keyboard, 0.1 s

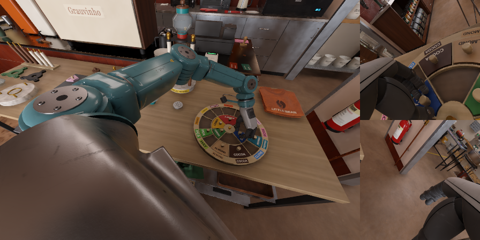R 490 321 -274, 0 100 0, 95 0 31, 96, tips 15 -12 123, 21 106 124, 4 106 125. L 287 486 310, 0 100 0, -38 0 93, 22, tips 15 -28 124, 24 -65 125, 6 -65 125. Base. Head 52 52. Camera 523, 0 78 62, 100 0 0

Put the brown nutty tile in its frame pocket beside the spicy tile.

L> z3 middle 0 -1 1
